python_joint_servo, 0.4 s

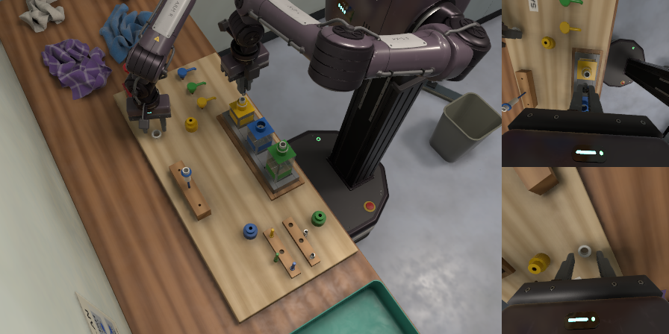R joints 89 15 -124 52 -61 19 65, 614 -183 70, 1 0 -100, 93 -38 0, 42. L joints 110 -2 -106 98 -70 16 101, 380 -85 221, 1 0 -100, -100 -1 -1, 10. Torso joints 794. Base. Camera 770 558 1168, -26 -40 -88, -86 50 3
right.servo_j([1.547, 0.257, -2.162, 0.907, -1.057, 0.327, 1.135])
right.gripper.move(0.042)
left.servo_j([1.913, -0.043, -1.857, 1.711, -1.229, 0.287, 1.762])
left.gripper.move(0.010)
torso.move(0.794)
base.move(0.000, 0.000, 0.000)

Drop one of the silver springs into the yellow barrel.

left.servo_j([1.868, -0.093, -1.885, 1.661, -1.205, 0.251, 1.764])
left.gripper.move(0.008)
